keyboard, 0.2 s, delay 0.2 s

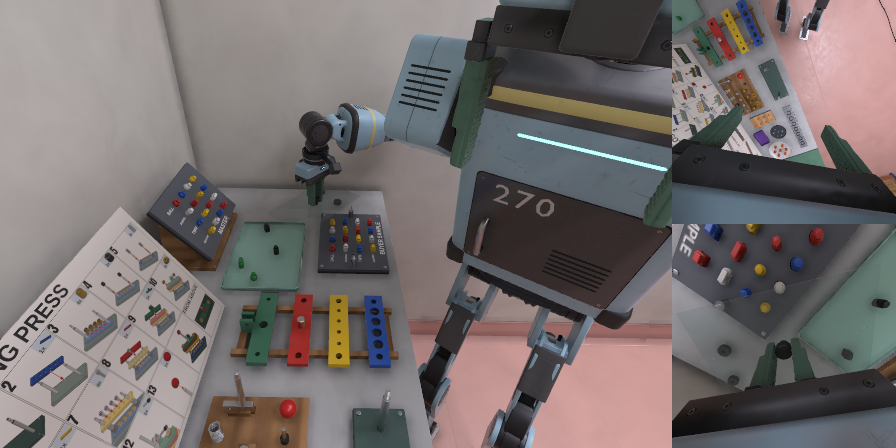R -46 542 878, -1 100 1, -62 0 -79, 21. L 146 109 216, 0 100 0, 80 0 -60, 110. Base. Camera 632, 1 58 81, 100 -2 0

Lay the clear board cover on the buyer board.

R> d5 f1 s19 q8 x21
